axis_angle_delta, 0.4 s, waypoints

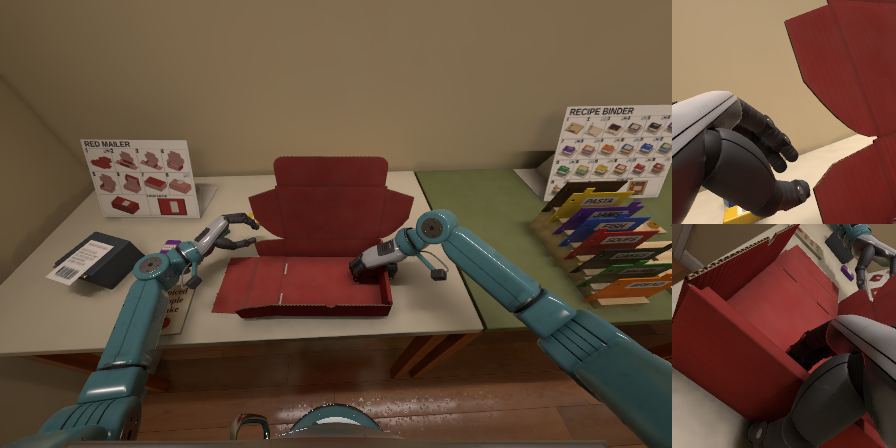R 446 -96 16, 0 3 -100, 5 100 3, 58, tips 15 12 124, 21 88 125, 5 83 125. L 549 227 72, 39 -71 -59, -73 15 -67, 20, tips 15 -29 124, 21 -64 125, 4 -64 125. Base. Head 0 48. Camera 137 0 566, 67 0 -74, 0 -100 0

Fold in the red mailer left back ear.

right position: -0.1 -0.2 -1.0; rotation: -0.98 0.16 -0.08 1.7; gripper: 4.4; thumb: 0.0 0.2 0.0; index: 0.0 -0.4 0.0; middle: 0.0 -0.1 0.0
left position: 0.6 -0.3 -2.2; rotation: 0.51 -0.68 -0.52 17.6; thumb: 0.1 0.1 0.0; index: 0.0 0.0 0.0
base: 0.0 0.0 0.0
head: -0.1 0.1
